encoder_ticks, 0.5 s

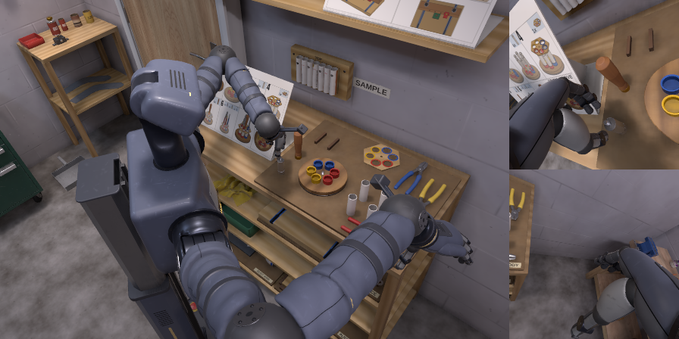R joints -12 126 18 115 100 -49 42, 504 -328 306, 0 0 -100, 100 0 0, 96, tips 15 -12 123, 21 106 124, 4 106 125, -13 107 122, -28 104 102. L joints 101 57 -113 140 64 -108 146, 381 283 117, 0 0 -100, -42 -91 0, 36, tips 15 -21 125, 24 -72 125, 6 -72 125, -10 -40 66, -22 -39 60. Torso joints 715. Base. Camera 113 -656 1004, 13 70 -70, 96 -27 -9
1917,3487,2257,3352,3187,1492,2527,96,15,-12,123,21,106,124,4,106,125,-13,107,122,-28,104,102,3200,2695,765,3637,2776,819,3714,36,15,-21,125,24,-72,125,6,-72,125,-10,-40,66,-22,-39,60,715,0,0,2048

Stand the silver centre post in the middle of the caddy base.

1918,3487,2257,3353,3187,1492,2528,96,15,-12,123,21,106,124,4,106,125,-13,107,122,-28,104,102,3133,2674,734,3614,2701,844,3751,27,15,-27,125,24,-68,125,6,-67,125,-10,-39,66,-21,-39,60,715,0,0,2048
